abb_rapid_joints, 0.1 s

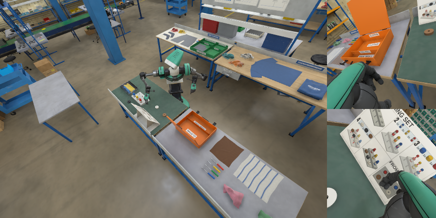R joints 90 92 -77 114 63 -69 53, 494 -448 138, 0 0 -100, 90 -43 -1, 74, tips 15 2 124, 24 92 125, 7 91 125, -10 41 66, -21 39 59. L joints 32 59 -5 136 63 -85 38, 450 203 183, 6 -19 -98, -98 19 -9, 23, tips 15 -21 124, 15 -73 125, 6 -43 74, -10 -40 66, -21 -39 60. Torso joints 199. Base. Camera 1903 -119 1656, -63 -6 -78, 5 99 -12
T_ROB_R: MoveAbsJ [90.5,92.3,-77.0,114.5,63.3,-68.7,52.6], vmax, fine, tool0;
T_ROB_R: g_MoveTo 74.4;
T_ROB_R: Set_thumb [14.5,2.2,123.9];
T_ROB_R: Set_index [23.6,91.7,125.4];
T_ROB_R: Set_middle [6.6,91.4,125.3];
T_ROB_R: Set_ring [-10.2,40.7,66.2];
T_ROB_R: Set_little [-21.2,39.3,59.4];
T_ROB_L: MoveAbsJ [32.1,59.0,-4.6,136.4,62.9,-84.5,38.4], vmax, fine, tool0;
T_ROB_L: g_MoveTo 22.6;
T_ROB_L: Set_thumb [14.8,-20.5,124.3];
T_ROB_L: Set_index [15.3,-72.9,125.4];
T_ROB_L: Set_middle [6.3,-43.4,74.1];
T_ROB_L: Set_ring [-9.5,-40.0,66.2];
T_ROB_L: Set_little [-21.3,-39.3,59.9];
Set_torso [199.1];
Set_base [0.0,0.0,0.0];

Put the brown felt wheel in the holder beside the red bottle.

T_ROB_R: MoveAbsJ [89.9,88.6,-76.7,113.4,62.3,-69.0,53.2], vmax, fine, tool0;
T_ROB_R: g_MoveTo 74.6;
T_ROB_R: Set_thumb [14.6,2.1,123.9];
T_ROB_R: Set_index [23.6,91.9,125.4];
T_ROB_R: Set_middle [6.6,91.6,125.3];
T_ROB_R: Set_little [-20.8,39.4,59.5];
T_ROB_L: g_MoveTo 22.4;
T_ROB_L: Set_thumb [15.0,-20.4,124.3];
T_ROB_L: Set_index [15.2,-73.0,125.4];
T_ROB_L: Set_middle [6.3,-43.4,74.2];
T_ROB_L: Set_ring [-9.6,-40.2,65.5];
T_ROB_L: Set_little [-21.1,-39.2,59.3];
Set_base [0.0,0.1,0.0];
